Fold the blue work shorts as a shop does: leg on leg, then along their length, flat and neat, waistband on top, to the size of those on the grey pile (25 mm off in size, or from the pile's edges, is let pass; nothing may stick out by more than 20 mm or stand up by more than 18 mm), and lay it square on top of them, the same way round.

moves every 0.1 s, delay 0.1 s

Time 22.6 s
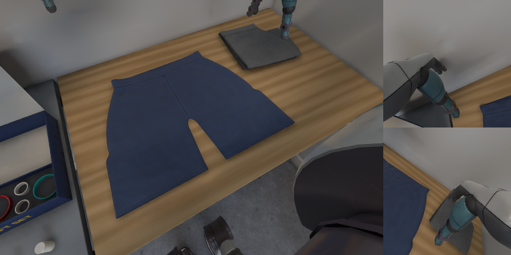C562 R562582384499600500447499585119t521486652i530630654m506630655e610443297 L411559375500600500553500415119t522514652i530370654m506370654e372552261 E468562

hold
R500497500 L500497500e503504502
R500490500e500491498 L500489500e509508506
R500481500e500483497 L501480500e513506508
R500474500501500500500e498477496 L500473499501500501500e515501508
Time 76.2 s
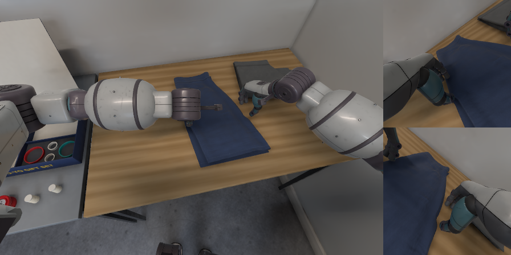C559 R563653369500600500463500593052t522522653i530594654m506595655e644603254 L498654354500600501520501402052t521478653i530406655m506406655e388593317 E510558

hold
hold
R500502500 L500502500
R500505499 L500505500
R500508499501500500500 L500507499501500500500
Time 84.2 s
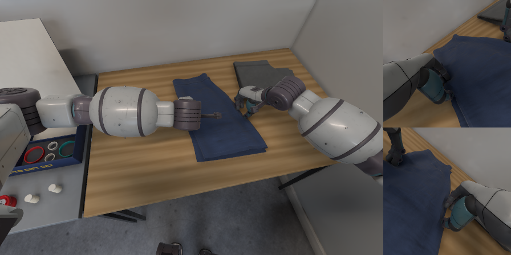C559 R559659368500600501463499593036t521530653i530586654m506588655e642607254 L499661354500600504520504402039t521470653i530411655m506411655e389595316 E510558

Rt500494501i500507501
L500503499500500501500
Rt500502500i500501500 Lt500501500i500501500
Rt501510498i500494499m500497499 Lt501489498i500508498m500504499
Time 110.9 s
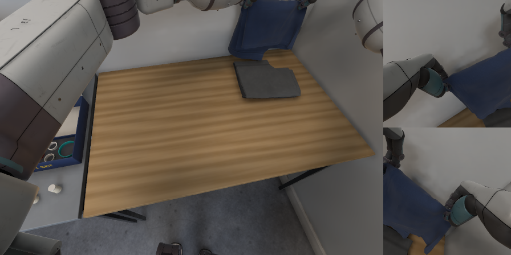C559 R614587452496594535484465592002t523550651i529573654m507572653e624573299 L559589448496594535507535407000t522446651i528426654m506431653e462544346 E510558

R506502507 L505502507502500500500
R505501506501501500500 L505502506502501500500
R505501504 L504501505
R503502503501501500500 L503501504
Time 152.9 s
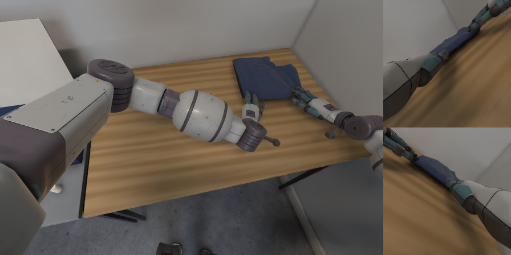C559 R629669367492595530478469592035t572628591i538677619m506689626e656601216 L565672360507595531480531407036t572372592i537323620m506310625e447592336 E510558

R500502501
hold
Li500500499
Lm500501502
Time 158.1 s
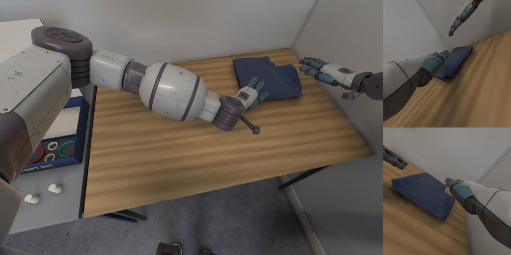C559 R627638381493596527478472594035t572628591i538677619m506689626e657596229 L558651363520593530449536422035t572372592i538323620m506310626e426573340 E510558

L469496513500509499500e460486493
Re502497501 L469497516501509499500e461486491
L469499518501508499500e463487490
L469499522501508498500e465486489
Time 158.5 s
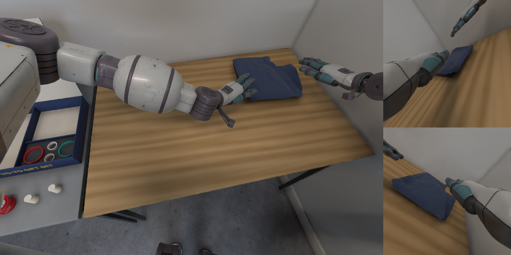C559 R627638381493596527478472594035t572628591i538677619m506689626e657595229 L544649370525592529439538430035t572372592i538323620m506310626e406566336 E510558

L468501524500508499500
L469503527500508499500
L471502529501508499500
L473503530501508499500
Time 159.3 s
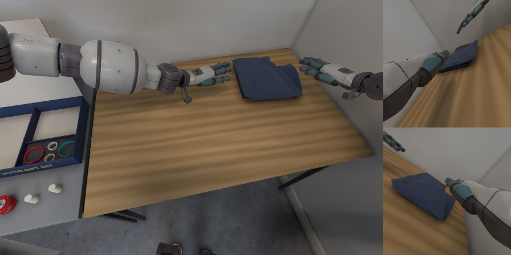C559 R627638381493596527478472594035t572628591i538677619m506689626e657595229 L522651393533591524427541446035t572372592i537323620m506310626e389560330 E510558

L483503532500505499500e500503499
L484503531501505499500
L486506528501504500500
L490503522501503500500
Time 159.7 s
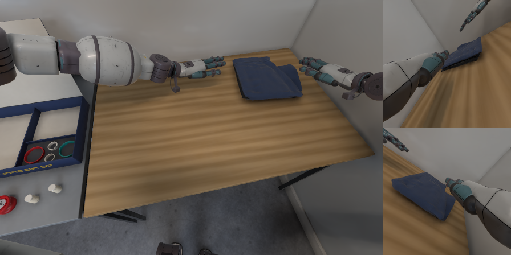C559 R627638381493596527478472594035t572628591i538677619m506689626e657595229 L516653404536591523424542451035t572372592i537323620m506310626e389561329 E510558

L496500511
L499501502
hold
hold
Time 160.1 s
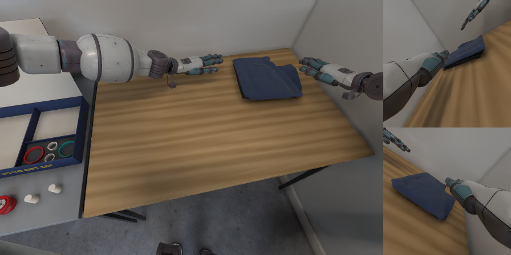C559 R627638381493596527478472594035t572628591i538677619m506689626e657595229 L514653409536591522423543453035t572372592i537323620m506310626e390562330 E510558

R499498506498502500500
R498496512495504500500
R497494517493506500500
R497494519492507500500
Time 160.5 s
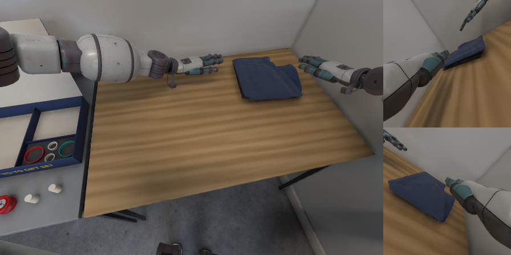C559 R627636384494597522483478596035t572628591i538677619m506689626e655596235 L514653409536591523423542453035t572372592i537323620m506310626e390562330 E510558

R497493522491508500500
R497494523489509500500
R496495524488510500500
R496497524488511500500
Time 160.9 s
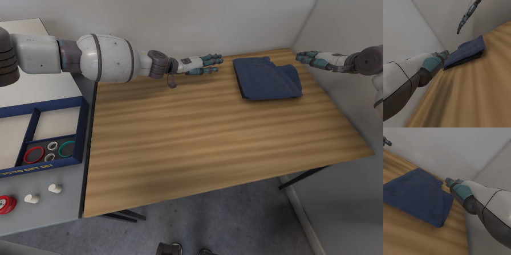C559 R626634393495600507495492600035t572628591i538677619m506689626e650597251 L514653409536591523423542453035t572372592i537323620m506310626e390562330 E510558

R496499523488511500500
R496502521487511500500
R497504519487511500500
R497506517487511500500
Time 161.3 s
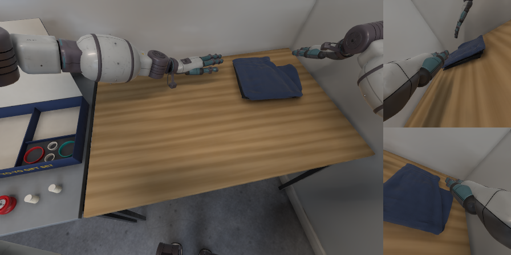C559 R624634400494600492509508599035t572628591i538677619m506689626e644596263 L514653409536591523423542453035t572372592i537323620m506310626e390562330 E510558

R498508514488510500500
R498509512489510500500
R499509509491509500500
R499510507492507500500 L500500500
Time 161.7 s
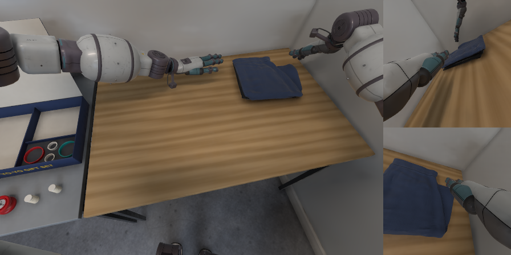C559 R624637406490596475525527593035t572628591i538677619m506689626e633593280 L514653409536591523423542453035t572372592i537323620m506310626e390562330 E510558

R499509505493506500500
R499509504494505500500
R499510502
R498514499499501499500
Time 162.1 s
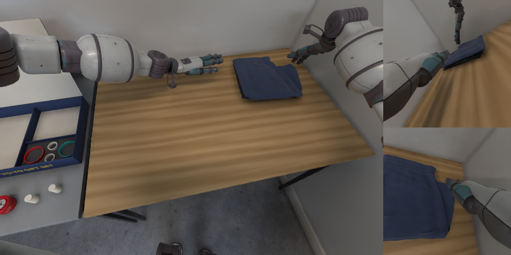C559 R623640407488594468531534589035t572628591i538677619m506689626e629591286 L514653409536591523423542453035t572372592i537323620m506310626e390562330 E510558

R497515497
R496513497
R496509496
R494505495
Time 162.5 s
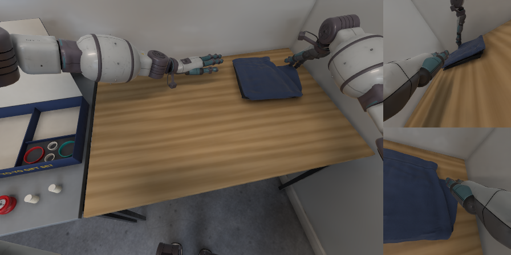C559 R622646406488594468532534588035t572628591i538677619m506689626e628594285 L514653409536591523423542453035t572372592i537323620m506310626e390562330 E510558

R494503494
R493502494
R493502494
R493501495
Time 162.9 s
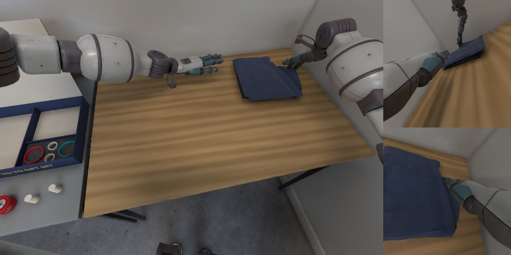C559 R619647403488594468532534589035t572628591i538677619m506689626e629596283 L514653409536591522423543453035t572372592i537323620m506310626e390562330 E510558

R493502495
R493501495
R493501494e504500496
R494500494
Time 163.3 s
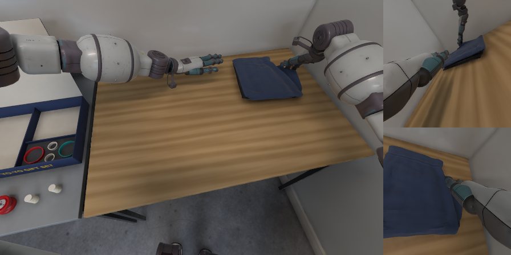C559 R616648402488594468532534589035t572628591i538677619m506690626e630597281 L514653409536591522423543453035t572372592i537323620m506310626e390562330 E510558

R494500495
R494501496
R496500497
Ri500500501
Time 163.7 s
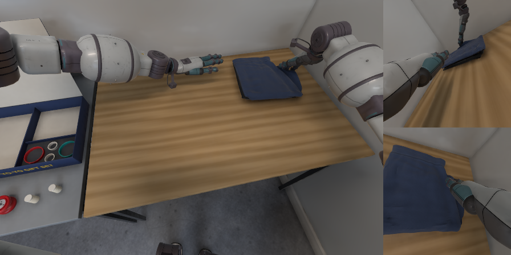C559 R614648399489594468532534589035t572628591i538677619m506690625e631597279 L514653409536591522423543453035t572372592i537323620m506310626e390562330 E510558

R500500500
hold
hold
R500496500
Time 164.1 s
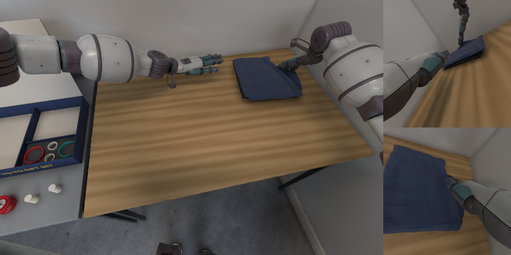C559 R614648399488594468532534589035t572628591i538678619m506690625e631597279 L514653409536591522423542453035t572372592i537323620m506310626e390562330 E510558

R500492500i500499500
R500487500
R501485500500499500500
R502487500502498500500
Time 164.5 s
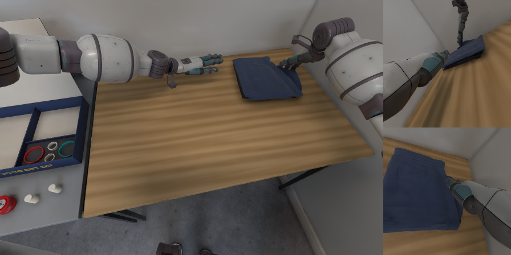C559 R614644399488594468532534589035t572628591i537677620m506690626e631597279 L514653409536591522423543453035t572372592i537323620m506310626e390562330 E510558

R502491499505496499500i500501500
R503494497508494499500
R506493497510492499500
R509493496512491499500
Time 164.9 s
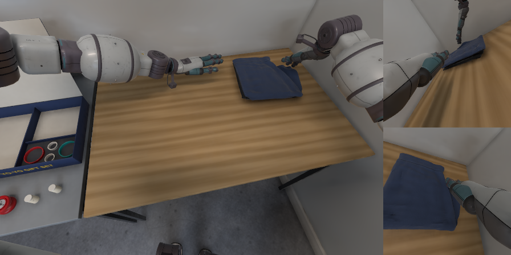C559 R615640399492597475526526593035t572628591i538678619m506689626e634596276 L514653409536591522423543453035t572372592i537323620m506310626e390562330 E510558

R513494495514490499500
R516496495515489499500
R519499495515489499500
R523502494514490498500
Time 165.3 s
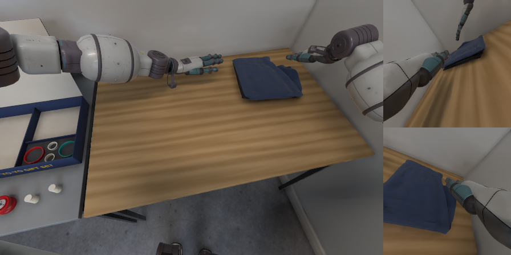C559 R621638398496600494512507599035t572628591i538678620m506689626e642598265 L514653409536590522423543453035t572372592i537323620m506310626e390562330 E510558

R525504494514490498500e518499468
R525505494513490499500
R524506494511491500500
R521507495509494500500
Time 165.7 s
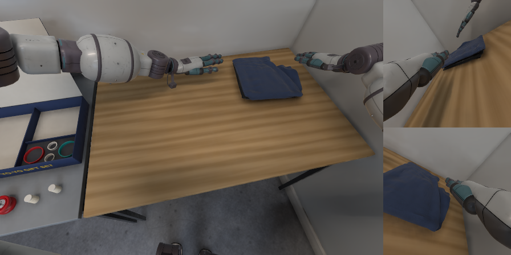C559 R631640396498599514495486599035t572628591i538678620m506689626e650598249 L514653409536591523423543453035t572372592i537323620m506310626e390562330 E510558

R518505497508495499500
R510503499
hold
R500501500
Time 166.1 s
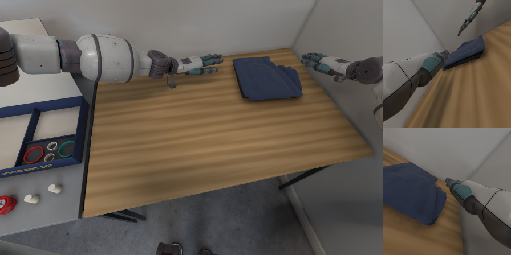C559 R636641396498598521491479597035t572628591i538678620m506689626e651598245 L514653409536591523423543453035t572372592i537323620m506310626e390562330 E510558

R500501500
hold
hold
R492498503498502500500
R483497507495504501500
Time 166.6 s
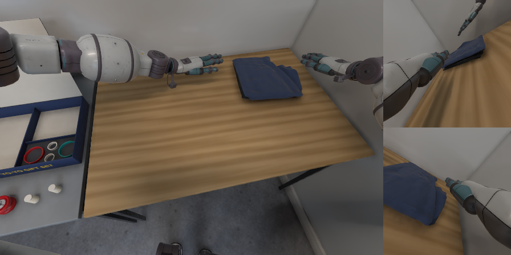C559 R636642396498598521491479597035t572628591i538678620m506689626e651598245 L514653409536591522423543453035t572372592i537323620m506310626e390562330 E510558

R475497510492506501500
R474498511490508501500
R473499512488509501500
R474501511487510501500
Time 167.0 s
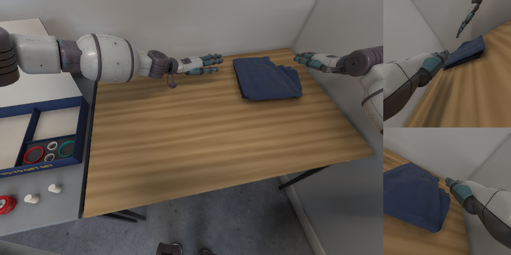C559 R627640399498600509501491600035t572628591i538678620m506689626e645600257 L514653409536591522423542453035t572372592i537323620m506310626e390562330 E510558

R477505510487510500500
R482507509488510500500
R487509507488509500500
R491509505489509500500
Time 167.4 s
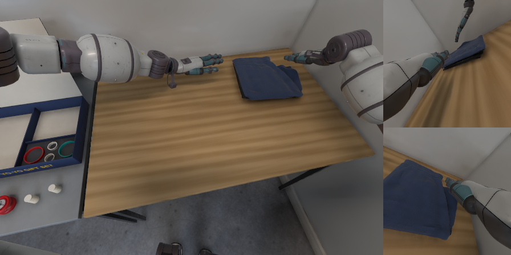C559 R619642402497600494514507599035t572628591i538678620m506689626e639600267 L514653409536591522423542453035t572372592i537323620m506310626e390562330 E510558

R495509504491507500500
R498510502494505500500
R500512501497503500500
R500513500
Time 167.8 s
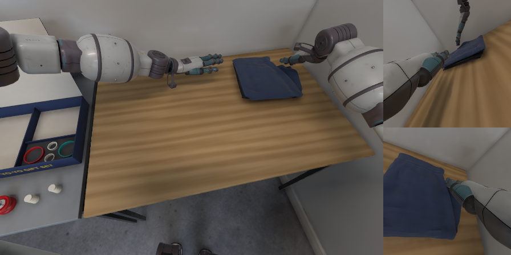C559 R616646403495598481524520595035t572628591i538678620m506689626e633599275 L514653409536591522423542453035t572372592i537323620m506310626e390562330 E510558

R501512500500500500500
R501510500
R501508501
R501506502
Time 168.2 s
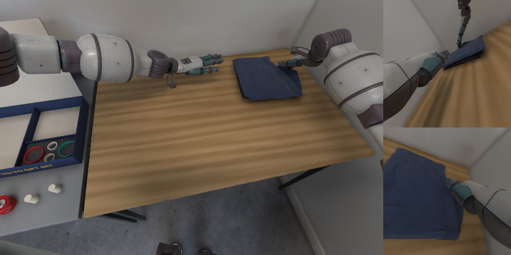C559 R616651404494598480525521595035t572628591i538678620m506689626e632601275 L514653409536591523423542453035t572372592i537323620m506310626e390562330 E510558

R502504502
R503502503
R503501504
R503500505
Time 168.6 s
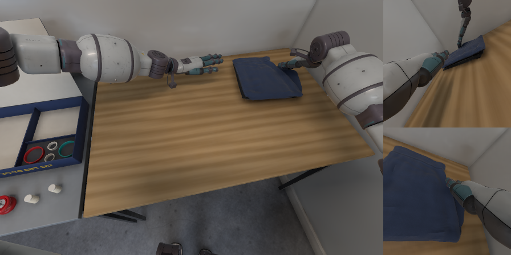C559 R617652405495598480525520595035t572628591i538678620m506689626e631601276 L514653409536591523423543453035t572372592i537323620m506310626e390562330 E510558

R504500504
R504500504
R504500504
R503500504
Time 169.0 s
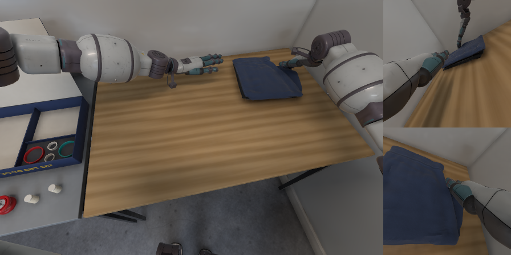C559 R619652406495598480525520595035t572628591i538678620m507689626e631600277 L514653409536591523423542453035t572372592i537323620m506310626e390562330 E510558

R502500503
R501499501m499500500
R501495500
R501490500
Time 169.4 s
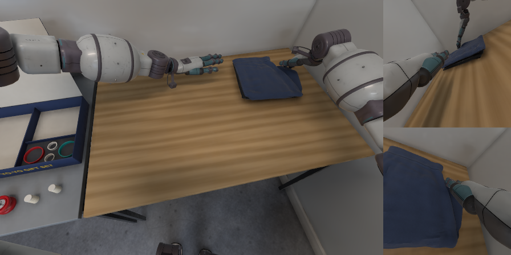C559 R620652407495598480525521595035t572628591i538678620m506689626e630600278 L514653409536591522423542453035t572372592i537323620m506310626e390562330 E510558

R501485500e505492501
R501484499m501500500
R501487499502498500500
R501492498505497500500
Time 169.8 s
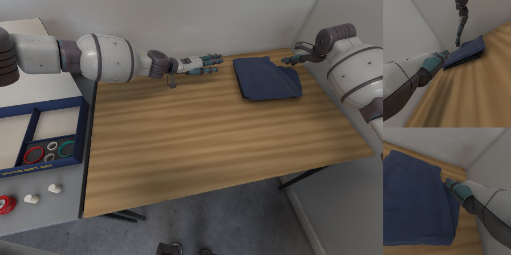C559 R620647407495598480525520595035t572628591i538678620m506689626e632597278 L514653409536591523423543453035t572372592i537323620m506310626e390562330 E510558

R502494496508495499500
R504495494511494499500
R507497492513493499500
R510499490513492499500
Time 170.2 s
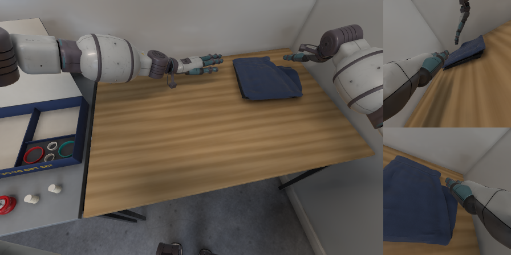C559 R621644406497600493517508598035t572628591i538678620m507690626e638600268 L514653409536591522423543453035t572372592i537323620m506310626e390562330 E510558

R512501488513492499500
R514503487513492499500
R515507485513492499500
R516508486512493499500
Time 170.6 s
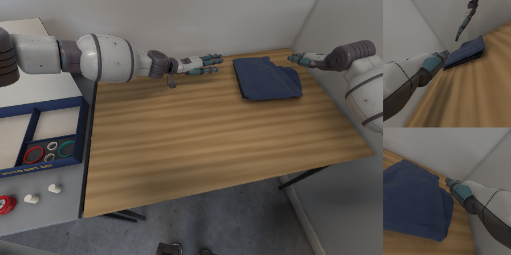C559 R626644402499599511506489599035t572628591i538678620m507690626e645602254 L514653409536590522423543453035t572372592i537323620m506310626e390562330 E510558

R514508487510495499500
R511507490507496499500
R506505494504497500500
hold
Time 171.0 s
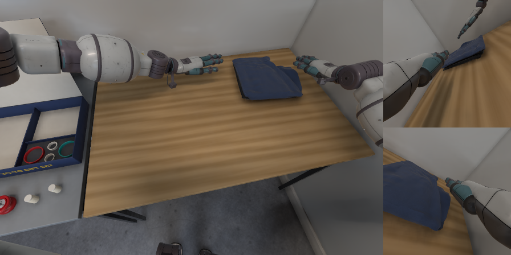C559 R631647398500597523499477597035t572628591i538678620m507689626e648603246 L514653409536590523423543453035t572372592i537323620m506310626e390562330 E510558

hold
hold
R496503493498501500500
R493506485497502500500
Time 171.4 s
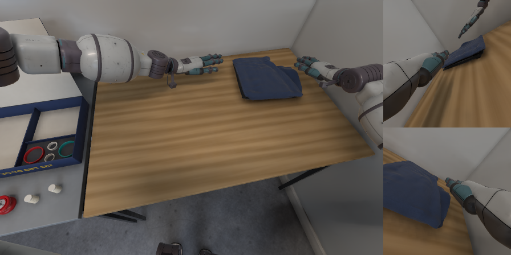C559 R631648397499597524498476597035t572628591i538678620m507690626e649603244 L514653409536591522423543453035t572372592i537323620m506310626e390562330 E510558

R491511482496503500500e503500489
R491513484495503500500
R493514490495503500500
R496515496496502500500
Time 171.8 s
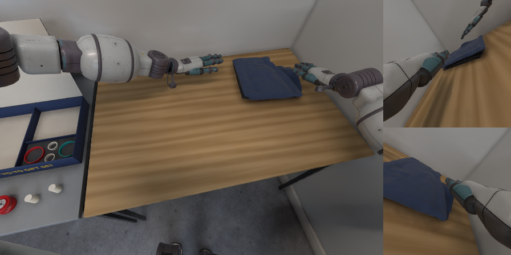C559 R628653391500598518501482598035t572628591i538678620m507689626e649604241 L514653409536590523423543453035t572372592i537323620m506310626e390562330 E510558

R499515502
R500514505
R500514505
R501512506
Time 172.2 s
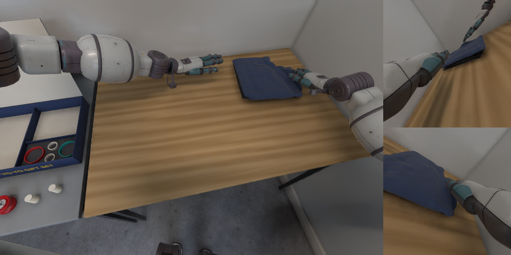C559 R627659391500599516503484599035t572628591i538678620m507690626e647606243 L514653409536591522423542453035t572372592i537323620m506310626e390562330 E510558

R501511506
R500508508
R500507509
R500505510
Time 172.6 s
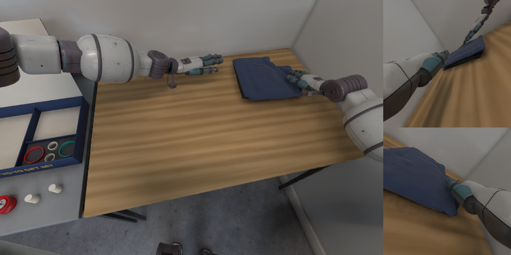C559 R627662394500599516503484599035t572628591i538678620m507690626e645608246 L514653409536591523423542453035t572372592i537323620m506310626e390562330 E510558

R501504511
R501502513m499500500
R501501514
R501500514
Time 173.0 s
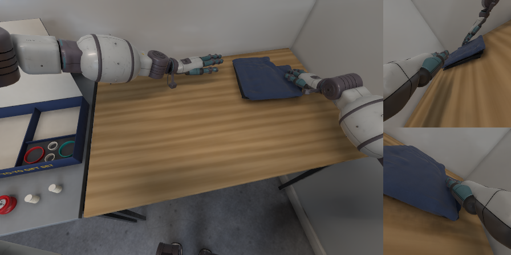C559 R628664399500599516503484599035t572628591i538678620m506690626e642608251 L514653409536591523423542453035t572372592i537323620m506310626e390562330 E510558

R501500513
R501499513m501500500
R501500512
R501500513
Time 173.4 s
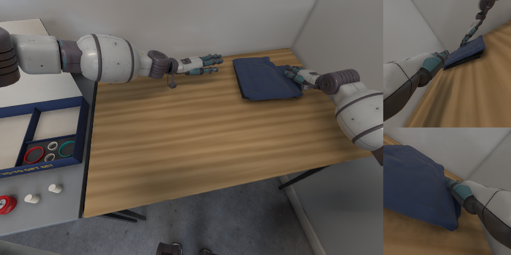C559 R628664404500599516503484599035t572628591i538678620m506690626e639608256 L514653409536591523423542453035t572372592i537323620m506310626e390562330 E510558

R501498512
R501495510
R501490507
R501485504
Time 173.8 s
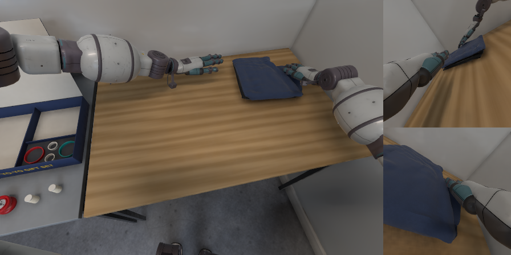C559 R629662409500599516502484599035t572628591i538678620m507690626e638608260 L514653409536591522423542453035t572372592i537323620m506310626e390562330 E510558

R501485501
R501487499501499500500
R502487497502498500500
R504485494503497500500
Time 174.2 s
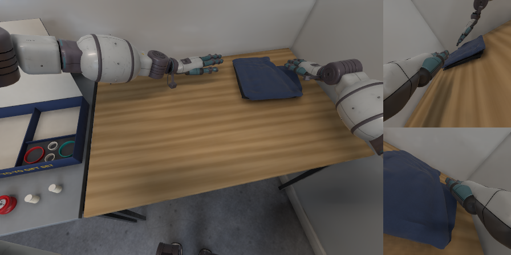C559 R629657409500599517502483599035t572628591i538678620m507690626e640606259 L514653409536591522423543453035t572372592i537323620m506310626e390562330 E510558

R505485491503497500500
R506486487503497501500
R508487485503497501500e516491481
R508489483503497500500
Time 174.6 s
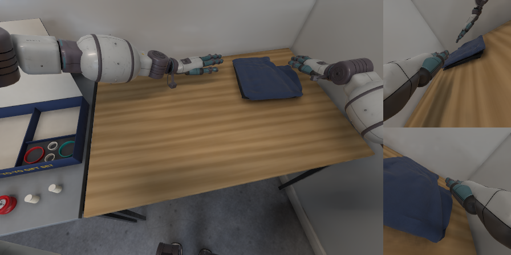C559 R631650405499598521498479598035t572628591i538678620m507690626e645603253 L514653409536591522423543453035t572372592i537323620m506310626e390562330 E510558

R508493484502498500500
R506496486501498501500
R503498492
R502500497
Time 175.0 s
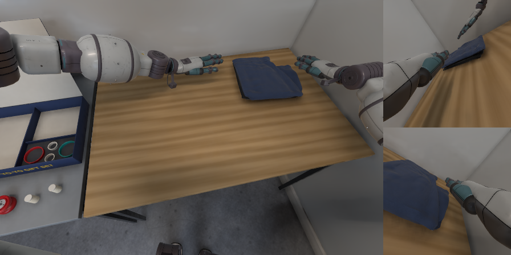C559 R634648399498597524494476597035t572628591i538678620m507690626e649601246 L514653409536590523423543453035t572372592i537323620m506310626e390562330 E510558

R500501500500500500500
hold
hold
R500496498 L499496498
